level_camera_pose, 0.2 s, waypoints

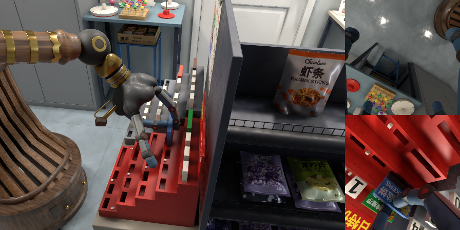R -5 496 567, 60 80 -6, 11 0 99, 195, tips 0 -142 158, -10 0 160, 0 140 160, -31 0 184. L -193 261 1462, 0 100 0, -29 0 -96, 195, tips 0 110 179, 110 0 179, 0 -110 179, -110 0 179. Camera 665, 2 62 78, 100 -4 0
R499624392560580494511500599195t500500500i500500500m500500500r500500500 L452565615500600500471500404195t500500500i500500500m500500500r500500500

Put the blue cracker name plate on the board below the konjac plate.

R499624392561579496510496599195i499500499r504500499
